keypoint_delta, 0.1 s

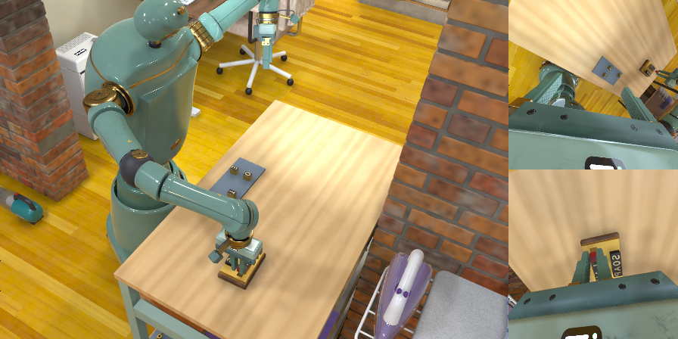R 6 1111 769, 1 100 0, -89 1 46, 13. L 80 875 1397, 4 92 -38, -12 -37 -92, 110. Base. Camera 1185, 3 70 72, 100 -4 0

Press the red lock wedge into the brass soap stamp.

R502505503488499503511499491 L500500500 B500500500
